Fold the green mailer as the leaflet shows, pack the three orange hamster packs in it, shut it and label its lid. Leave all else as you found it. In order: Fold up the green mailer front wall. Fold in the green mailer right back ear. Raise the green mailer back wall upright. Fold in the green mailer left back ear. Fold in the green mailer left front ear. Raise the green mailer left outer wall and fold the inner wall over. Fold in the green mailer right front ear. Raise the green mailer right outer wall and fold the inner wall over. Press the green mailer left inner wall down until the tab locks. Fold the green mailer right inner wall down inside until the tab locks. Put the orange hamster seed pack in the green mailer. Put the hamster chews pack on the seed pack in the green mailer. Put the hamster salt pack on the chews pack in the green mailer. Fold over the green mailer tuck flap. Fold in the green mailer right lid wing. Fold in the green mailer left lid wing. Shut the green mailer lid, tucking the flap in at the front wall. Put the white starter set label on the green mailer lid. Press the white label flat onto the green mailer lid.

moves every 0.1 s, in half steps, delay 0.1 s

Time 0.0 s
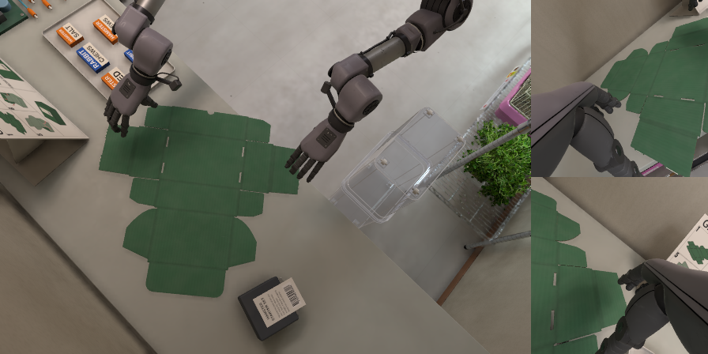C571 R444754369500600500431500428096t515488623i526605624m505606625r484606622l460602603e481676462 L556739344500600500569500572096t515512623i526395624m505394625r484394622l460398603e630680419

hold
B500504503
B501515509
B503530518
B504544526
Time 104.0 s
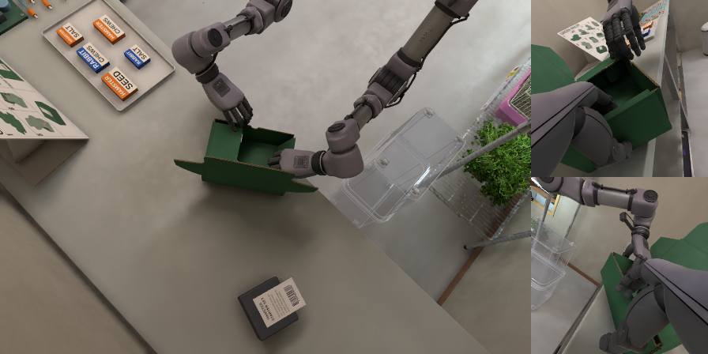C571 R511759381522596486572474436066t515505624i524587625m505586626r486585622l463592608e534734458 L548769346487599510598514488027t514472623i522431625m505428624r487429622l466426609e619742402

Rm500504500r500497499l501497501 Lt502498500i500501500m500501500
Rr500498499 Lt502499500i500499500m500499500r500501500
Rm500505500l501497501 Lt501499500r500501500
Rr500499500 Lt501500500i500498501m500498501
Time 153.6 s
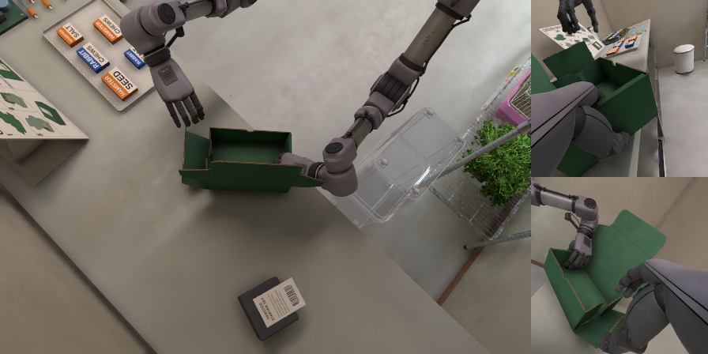C571 R480736372523595478551469420067t515506624i524588626m505588625r486588622l463588609e511714453 L550774348495596529596513474003t517461623i521441625m505445624r489448620l470441609e618738394

R490520590480508490500 L498520509508532496500
R499522592480508490500 L498520509509532494500
R509524589480506490500 L500520510508532493500
R514526582480502493500 L500520510506530495500
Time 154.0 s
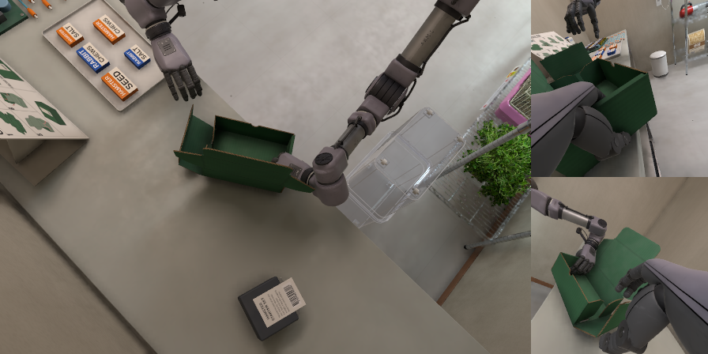C571 R479740391527588462543453423067t515506624i524588626m505588625r486588622l463588609e508730477 L550774347501596530588513454003t517461623i521441626m505445624r489449619l470441609e612731388

R514534575482500491500 L500520510506526495500
R516542572483496490500 L500520510506524495500
R515550561483492492500 L500520510508522493500
R510554550483490492500 L502520511506518492500
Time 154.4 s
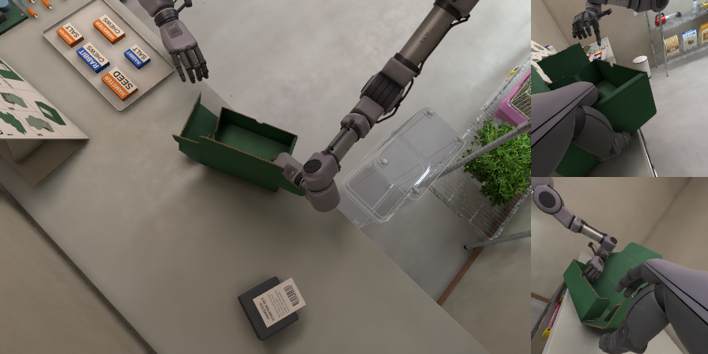C571 R482747405533580450541441431067t515506624i524588626m505588625r486588622l463588609e508736501 L549774347506596529579513440003t518461623i521441626m505445624r489449619l470441609e606725384

R506552539486488492500 L503520512505514494500
R503544530490488493500 L502520514505510494500
R502528517494492495500
R501512508498496499500 L505518514
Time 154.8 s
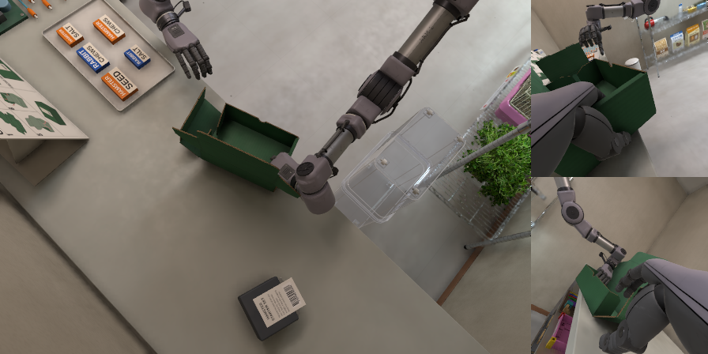C571 R484757412541573446543432441067t515506624i524588626m505588625r486588622l463588609e508737508 L549774346509596528574512434003t518461623i522441626m505445624r489449619l470441609e602721382

hold
R500500503
hold
hold
hold
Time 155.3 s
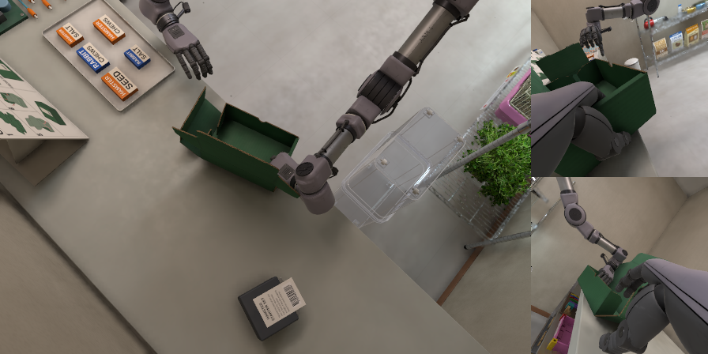C571 R484757412541573446544432442067t515506624i524588626m505588625r486588622l463588609e508737507 L549774346509596528574512434003t518461623i522441626m505445624r489449619l470441609e602720381

R498502503
hold
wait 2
L505520514506498495500
L505520514506490495500
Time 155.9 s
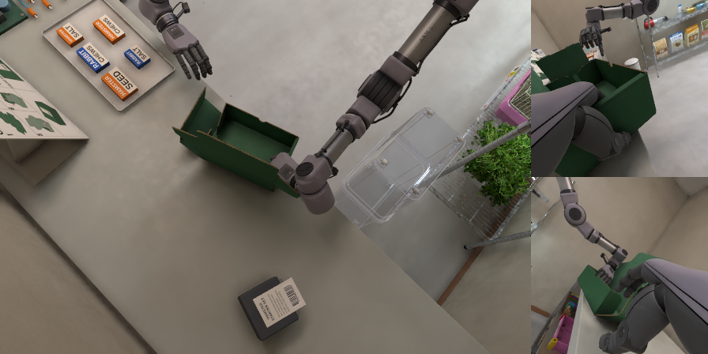C571 R484757412541573446544432442067t515506624i524588626m505588625r486588622l463588609e508737507 L549774346509596528574512434003t518461623i522441626m505445624r489449619l470441609e602720381

L505520514506482495500
L505520514506476495500
L506520512506474495500
L507520510507476498500
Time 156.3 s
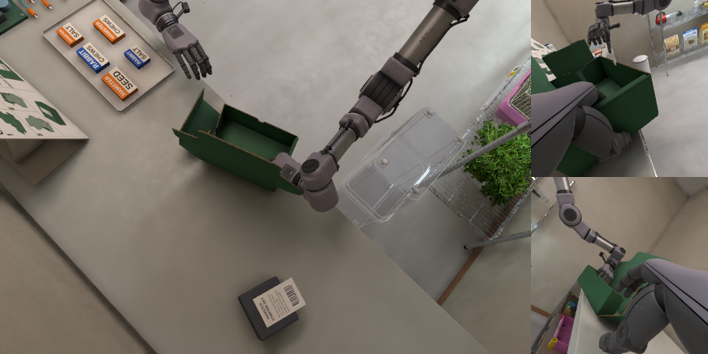C571 R484757412541573446544432442067t515506624i524588626m505588625r486588622l463588609e508737507 L548774347506596529582512443003t517462623i521442625m505445624r489448619l470441609e606725384

L509520512507482498500
L508520509507486498500
L506516505507490498500
L506510502
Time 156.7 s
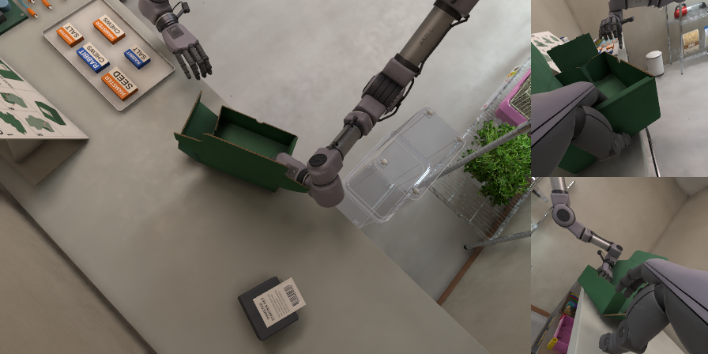C571 R484757412541573446544432442067t515506624i524588626m505588625r486588622l463588609e508737507 L548773347502596529588512454003t517462623i521443625m505445624r489446620l470441609e609729387

L507508500507494498500
R502500501 L507506498
L506506499504500498500
L504506501504508498500
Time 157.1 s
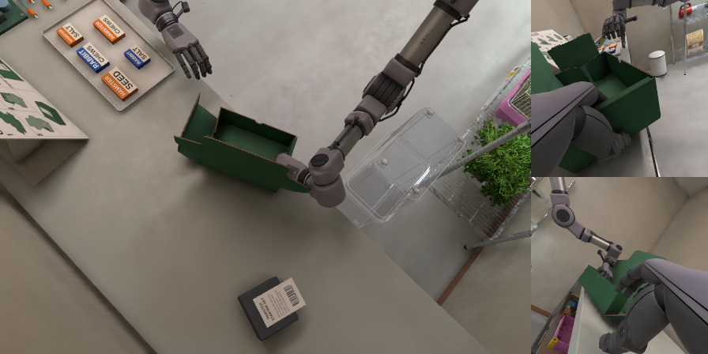C571 R484757413541573446544432441067t515506624i524588626m505588625r486588622l463588609e508737507 L548773347502595530589512456003t516462623i521443625m505445624r489446620l470441609e610729386

L503506502506516499500
L503506502504520501500
L500506503503522500500i499518492m500507497
L499506504504524498500
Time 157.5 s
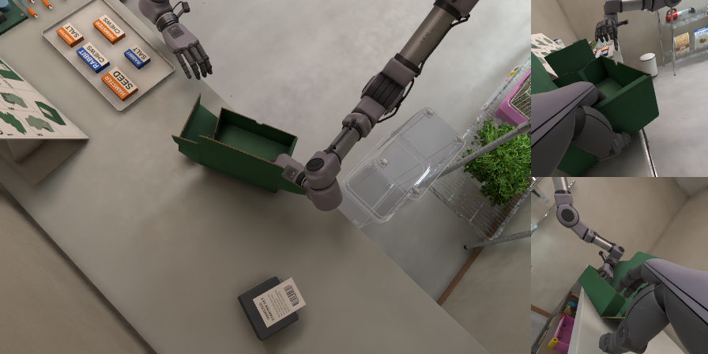C571 R484757413541573446544432441067t515506624i524588626m505588625r486588622l463588609e508737507 L549773346505595530584512446003t517462623i521442625m505445624r489448620l470441609e607726384

L498506506504522498500
L500508507503518500500
L501512508499508502500
L504516511494500505500
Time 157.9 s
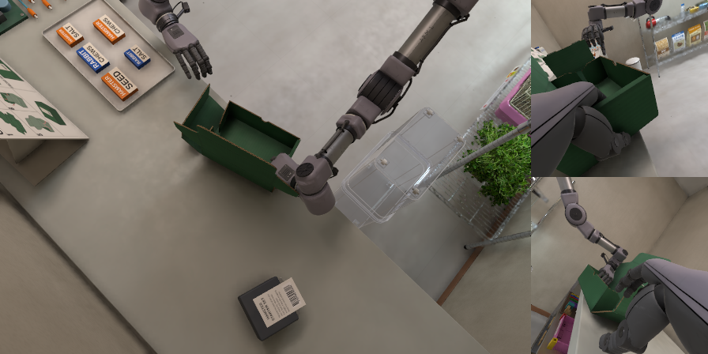C571 R484757412541573446544432441067t515506624i524588626m505588625r486588622l463588609e508737507 L549773346510595528575512435003t517462623i521442625m505445624r489448620l470441609e602719381

L507520510490494507500
L509524512488492506500
L508526513491492506500i499518492r500501500
L508528513495494504500
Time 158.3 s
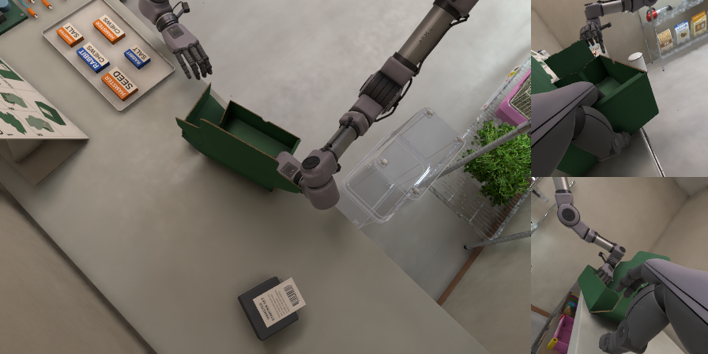C571 R484757412541573446544432442067t515506624i524588626m505588625r486588622l463588609e508737507 L549774346503598521576511436003t517461623i521442625m505445624r489447621l470441609e606726385

hold
hold
hold
L509528514 B502500500
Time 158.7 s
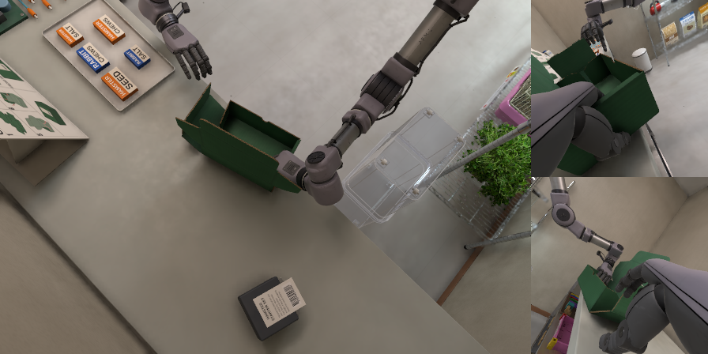C571 R484757412541573446544432442067t515506624i524588626m505588625r486588622l463588609e508737507 L549774346500598518578511438003t517461623i521442625m505444624r489447621l470441609e608729387

L513528520 B505499501
L517528525 B508498502
L520528527500502497500 B510498503
L520528530 B512497503
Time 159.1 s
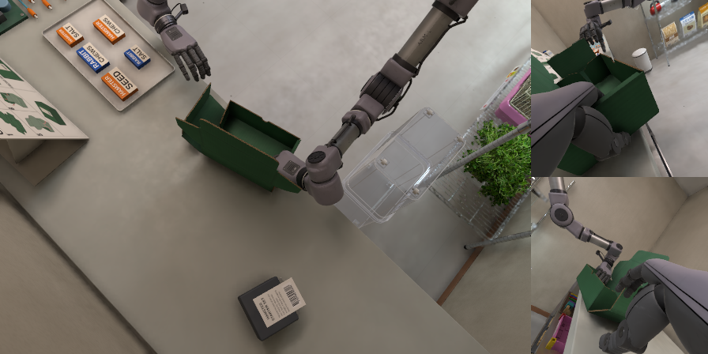C571 R483757411542573446544432442067t515506624i524588626m505588625r486588622l463588609e507737506 L549774346500598518578511438003t517461622i521442625m505444624r489447621l470441609e608731388

L522528531 B513497503
L522528531 B513497503
L521528528 B512498503
L518528526502502497500 B510498502
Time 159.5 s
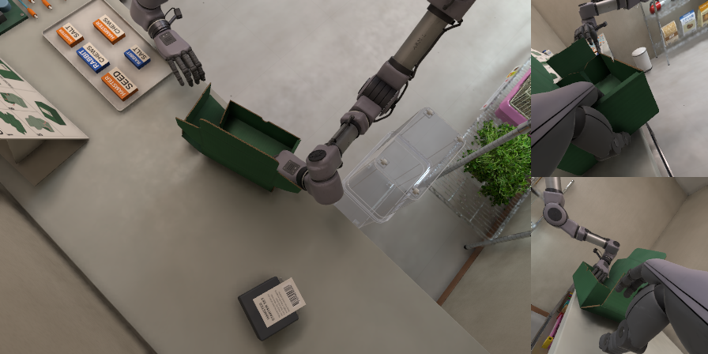C571 R479757406542573446545432442067t515506624i524588626m505588625r486588622l463588609e502737501 L549774346500599517578510438003t517461622i521442625m505444624r489447621l470441609e608735388

L515528521 B507498502
hold
hold
R500502503500498500500 L501502506500500500500
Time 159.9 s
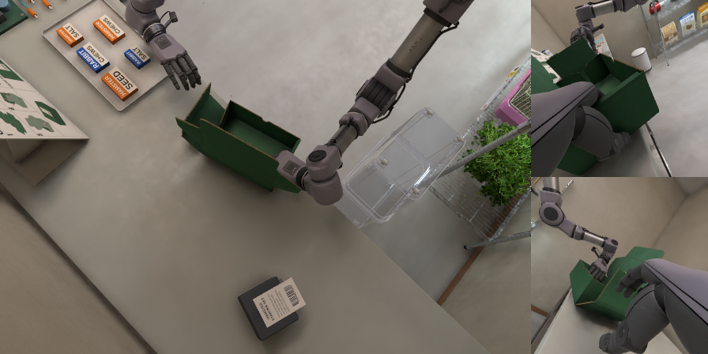C571 R476757403542573447545432442067t515506624i524588626m505588625r486588622l463588609e499737499 L549774346501598517577510438003t517461622i521442625m505444624r489447621l470441609e607737388

R494504485500490500500
R489504464498480499500 Lr500503499
R489500444498470499500 L501504498t502475488i499516494m500507497
R495500439498464499500 Lt502472486i499518492m500508496
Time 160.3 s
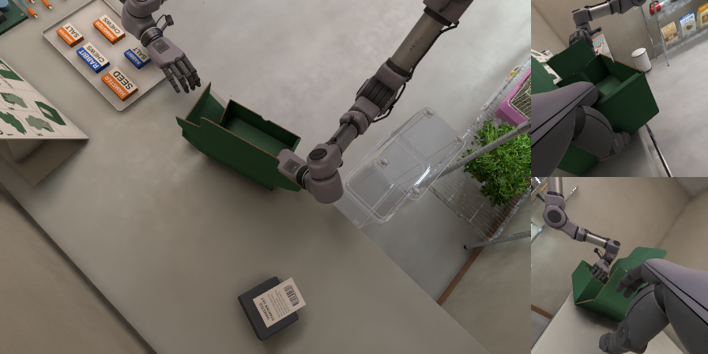C571 R476758400547573450549431446067t515506624i524588626m505588625r486588622l463588609e497735490 L549774347501598518578511438003t517461622i521442625m505444625r489446621l470441609e607737388

R510490440500464500500 Lr500504499
R525482446502470501500
R538478456502476501500 Lr500504498
R545480466502486501500
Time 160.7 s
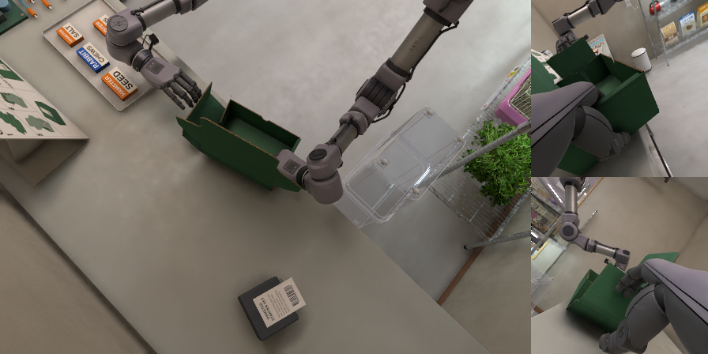C571 R478756388559572462560430461067t515506624i524588626m505588625r486588622l463588609e493721463 L549774346501598517577510438003t517461623i521442625m505444624r489447622l470441609e607737388

R551484468500494500500
R554490471500498500500
R557496470
R557504470
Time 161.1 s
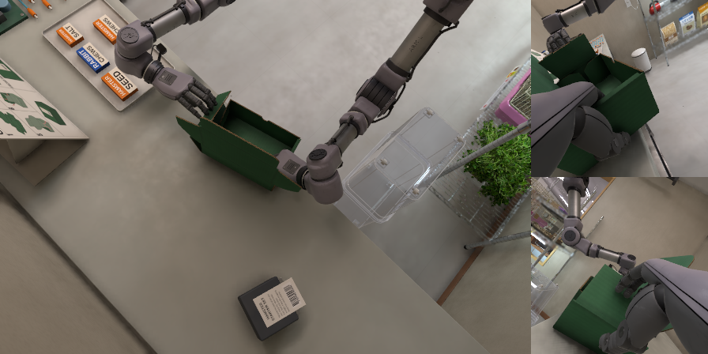C571 R488752381561572467563431466067t515506624i524587626m505588625r486588622l463588609e498723458 L549774346501598518577511438003t517461622i521442625m505444624r489447621l470441609e607736388

R556512472
R553516472502500501500
R537518480507500510500
R521520488512500521500m500500501
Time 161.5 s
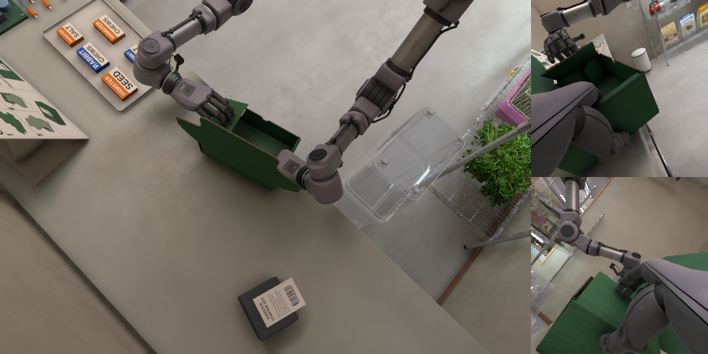C571 R500754374560573467564431465067t515506624i524588626m505588625r486588622l463588609e507727455 L549774346501598518577511438003t517461622i521442625m505444624r489447621l470441609e607736388

R512518491514500528500
R509516492516500529500
R509518492517500530500
R509522492517500530500
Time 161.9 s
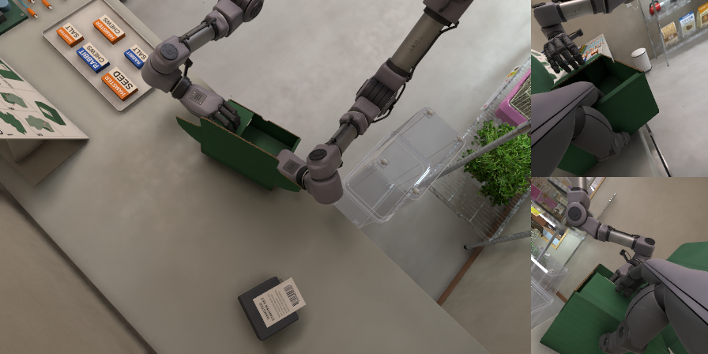C571 R503758372545586475575448459067t515505624i524588626m505588626r486588622l463588609e514729452 L549774346501598518577511438003t517461622i521442625m505444624r489447621l470441609e607736388

R510520493520500530500
R509516494521500525500
R506510495514500515500
hold
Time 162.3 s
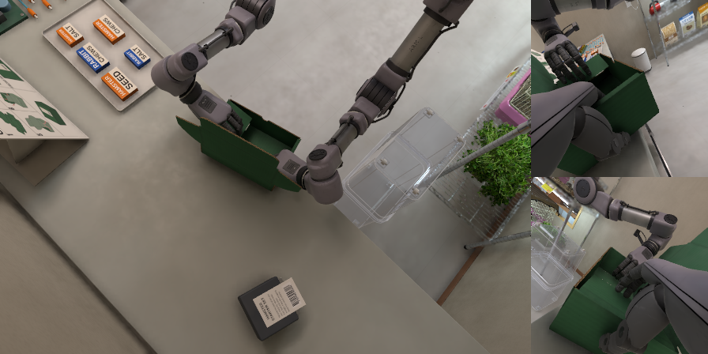C571 R504762371526596489584472453068t515505624i524588626m505588626r486588622l463588609e521728446 L549774346501598518577511438003t517461622i521441625m505444624r489447621l470441609e607736388

Rm500499500
Rt500501501m500499499
hold
Rt499502501
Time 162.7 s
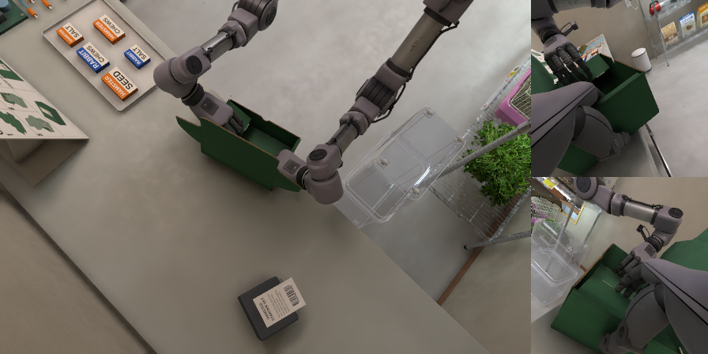C571 R504763371524597490584474453068t515505624i524588626m505588625r486588622l463588609e522728445 L549774346501598518577511438003t517461622i521442625m505444624r489447621l470441609e607736388

Rt500501500r500499500l500499500
R501500498t500506500i500498500m500498500r500496500l501495500
Rt500507500i500497500r500494500l501495500
hold
R501500498t500507500i500497500m500497500l500499500
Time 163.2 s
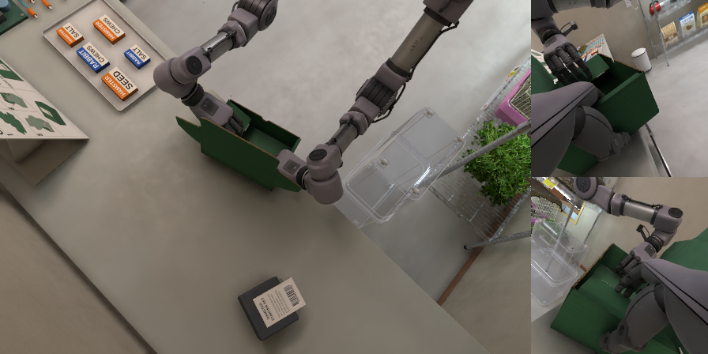C571 R504763371524597491584474452066t515506625i524586626m505588625r486584622l464583609e522727444 L549774346501598518577511438003t517461623i521442625m505444624r489447621l470441609e607736388

Rl500499500
R500502500 L502506501
R499506504500498500500t501507500r500499500 L502510504
R498510506t501508500i500498500m500498500r500498500l500499500 L504514505
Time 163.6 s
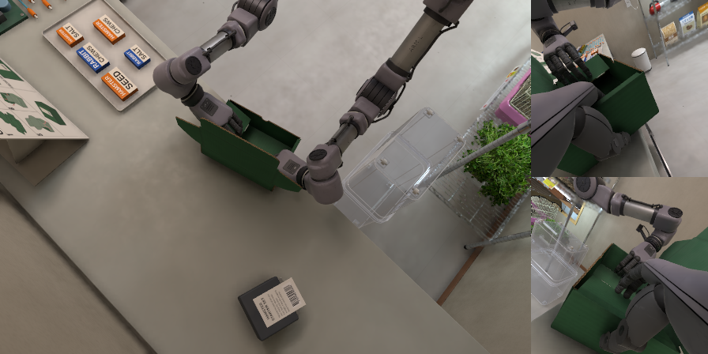C571 R504763371524597490584474453064t515507625i524585626m505586625r486583622l465582609e522727444 L549774346501598517577511438003t517461622i521442625m505444624r489447621l470441609e607736388

R498512506503498502500i500497500m500497500r500497500 L505518506
R498514506506498502500i500496500m500496500r500497500l500498500 L506520509
R499514504506500502500t500506500i500495500m500496500r500498499l501498500
R501514506505500504500m500496500l501497500
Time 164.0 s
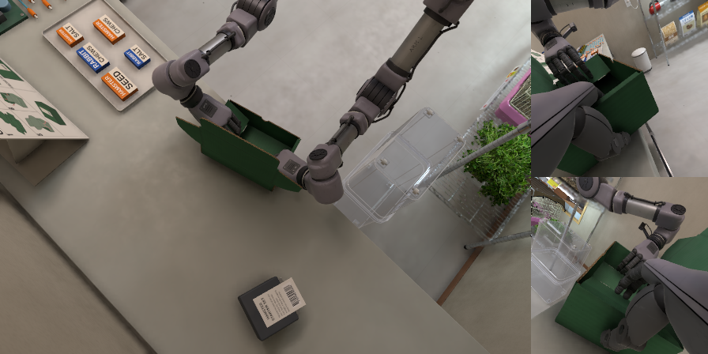C571 R503764371523597493585477453058t516511625i524583626m505584625r486581622l465581609e521726444 L549774346500599517577511438003t517461622i521442625m505444624r489447621l470441609e608737388

R501514506505500504500t500506500i500496500m500496500r500498500l501497500
R501514506505500504500t500506500i500496500r500499500
R501514506505500504500t500506500i500496500m500496500l501498500
R501514506505500504500t500506499i500496500m500496500r500499500l501497500
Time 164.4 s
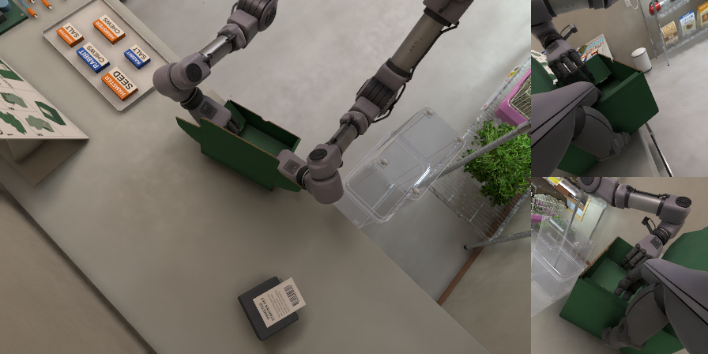C571 R502767371520598496586481453050t515514625i523579626m505580625r486580621l466577609e522726443 L549774346500599517577511438003t517461622i521442625m505444624r489447621l470441609e608737388

R499514504505500504500t500506499i500496500m500496500l501497500
R498514506504500505500t500507499i500495500m500496500l501497500
R500512507t500508499i500495499m500496499r500499500l501497500
R500510507500498503500t500509499i500495499m500496500l501497500
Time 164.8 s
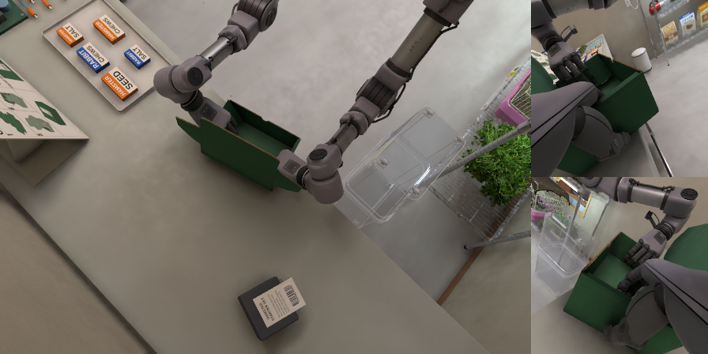C571 R501769372517599499586485452041t515519624i523575626m505576625r486579621l466573609e522725442 L549774346500599517577511438003t517461622i521442625m505444624r489447621l470441609e608737388

R498510506t501510499i500495499m500496500r500499500l501497500
R498510506503500502500t501510499i500494500m500496500r500499500
R498512506t501510498i500494499m500496499r500498500l500498500
R498510506502500501500t500511498i500493499m500495499l501497500
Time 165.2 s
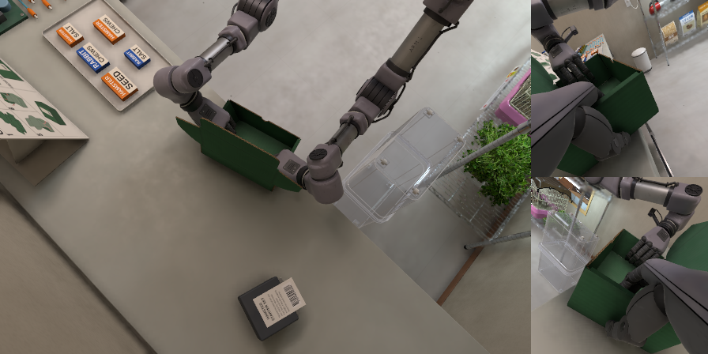C571 R500770372515599500587487452031t515525624i523570625m505572625r486578621l467570609e522725442 L549774346500599517577511438003t517461622i521442625m505444624r489447621l470441609e608737388

R497510508500500503500t500511498i500493499m500495500r500498500l501497500
R498510506t501511498i500493499m500496500r500498500
R498508506502500501500t501511497i500492498m500495499r500498500l501497500
R497508508t501512497i500491498m500494498r500498500
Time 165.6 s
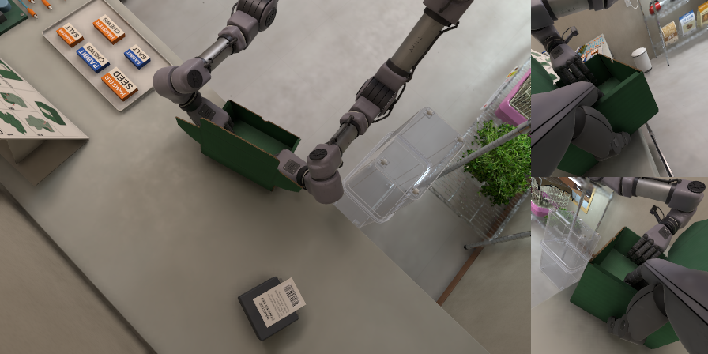C571 R499771373514599500587488453023t515530623i522568625m505569625r487575622l468567609e521725442 L549774346500599517577511438003t517461622i521442625m505444624r489447621l470441609e608737388

R496510509502500501500t501512497i499490498m500493498r500498500
R494510511t501513496i499489497m500493498r500497500
R493510510t501514496i499488497m500492498
R492512511i499487497r500497500
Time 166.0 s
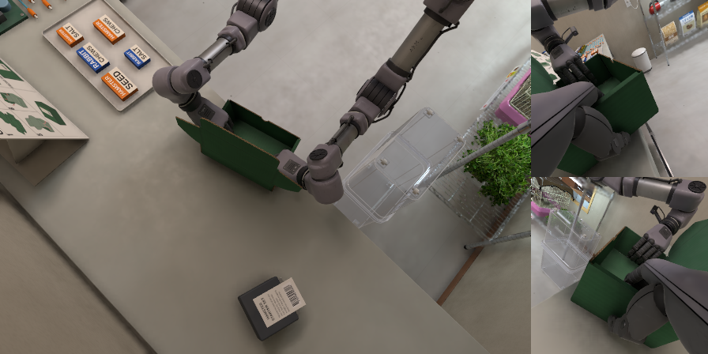C571 R499771373514599501587488453022t515531622i522568625m505569625r487572621l468567610e521725442 L549774346500599517577511438003t517460622i521441625m505444624r489447621l470441609e608737388

Rt501515495i499486496m500491497r500497499l500497499
R493512510502502504500
Rt501516495i499484496m500490497r500497500l500497499
Rt501517495m500489497r500498500l499498500
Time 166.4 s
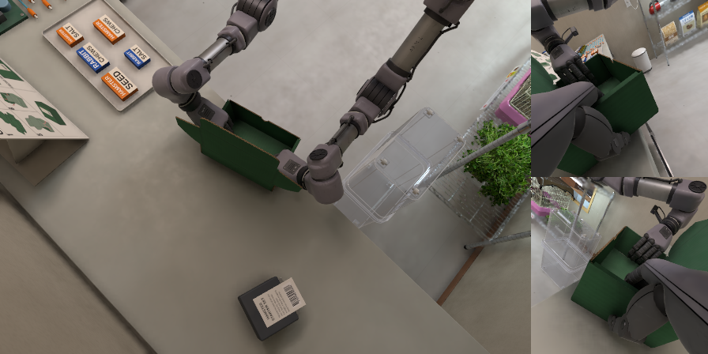C571 R499771373513599501588489453021t515532622i522568625m505569625r487570621l468566609e521725442 L549774346500599517577511438003t517460622i521441625m505444624r489447621l470441609e608737388

R492512511t501518494i499484495r500497500l499499500
Rt501519493i499483494l499498500
R490514513
R489514512t501521492i499482494m500488496r500496499l499498500
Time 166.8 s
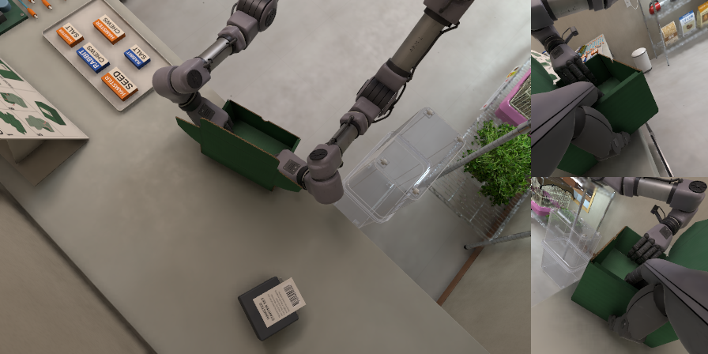C571 R499771373513599500588489453021t515533622i522568625m505569625r487569621l468567609e521725442 L549774346500599517577511438003t517460622i521441625m505444624r489447621l470441609e607737388

R488514513t503524490i499483495m500491497
hold
Rt503524489m500490497
R492514511
